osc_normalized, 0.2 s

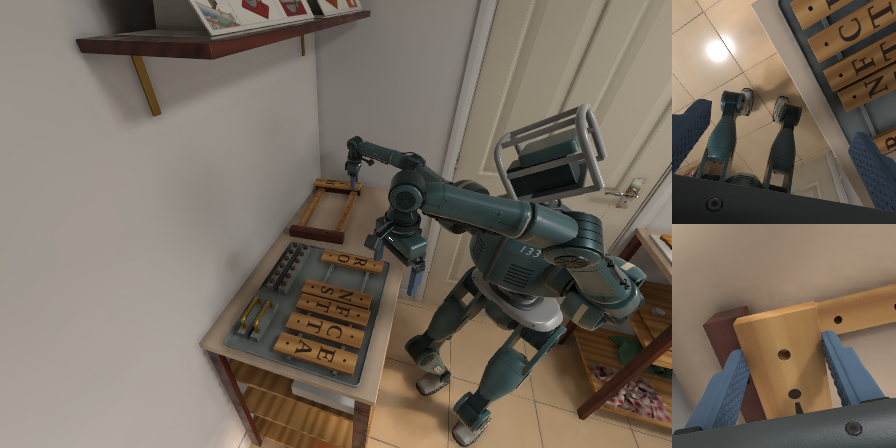R 95 -806 92, -1 1 -100, 70 72 1, 58. L 480 -34 359, 0 0 -100, 0 -100 0, 110. Base. Camera 821 319 854, -38 -70 -60, -87 49 -1

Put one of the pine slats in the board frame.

[-0.008, -0.020, -0.003, -0.001, 0.000, 0.004, 0.12, 0.000, 0.000, 0.000, 0.000, 0.000, 0.000, -1.00, 0.000, 0.000, 0.000]
